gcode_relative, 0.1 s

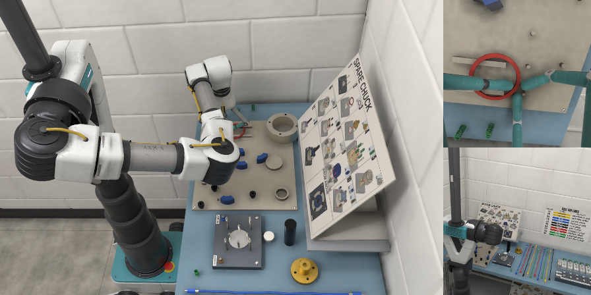R 347 256 -20, 0 0 -100, -91 40 0, 14, tips 0 -14 165, 12 7 165, -12 7 165. Base. Camera 482 -727 1073, -10 64 -76, 99 5 -9

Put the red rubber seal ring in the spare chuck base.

G91 G1 X0.0 Y0.0 Z0.0 A0.0 B0.0 C0.0 S19.2
M100 (thumb) 0.0 -3.4 2.8
M100 (index) 3.2 2.3 1.9
M100 (middle) -3.2 2.3 1.9
